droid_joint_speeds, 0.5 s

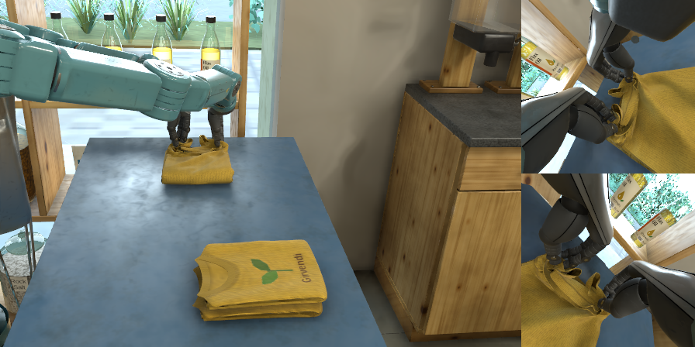R joints 77 7 -78 37 88 -45 -34, 664 -49 849, 6 -2 -100, 59 81 2, 1, tips 17 41 123, 20 57 126, 4 56 125. L joints 74 5 -83 70 34 -83 86, 575 12 848, -8 -2 -100, -95 -30 8, 0, tips 17 -43 123, 23 -57 126, 4 -52 123. Torso joints 302. Base. Camera -195 -1051 1417, 64 62 -45, 71 -70 5

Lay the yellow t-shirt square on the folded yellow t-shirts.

[-0.06, -0.03, 0.16, -0.11, 0.16, 0.05, -0.33, 0.76, 0.000, -0.025, 0.001, 0.002, 0.022, 0.000, 0.000, 0.022, 0.001, -0.01, 0.02, -0.06, 0.06, -0.14, 0.02, 0.07, 0.77, 0.000, 0.025, 0.001, 0.000, -0.023, 0.000, 0.000, -0.022, 0.000, 0.000, 0.000, 0.000, 0.000]
